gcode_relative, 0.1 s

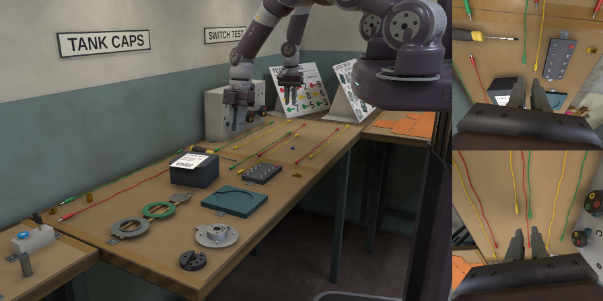R 340 -475 151, -4 -16 -99, 98 -21 0, 18. L 497 -51 145, 6 15 -99, -89 45 1, 18. Base. Camera 288 1100 468, 20 -93 -32, -98 -20 -2

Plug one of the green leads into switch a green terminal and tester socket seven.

T1 G91 G1 X0.7 Y-5.0 Z-19.5 A-0.2 B-0.2 C-2.4 S18.2
T2 G91 G1 X4.2 Y-2.4 Z-19.4 A0.2 B0.3 C1.4 S18.0
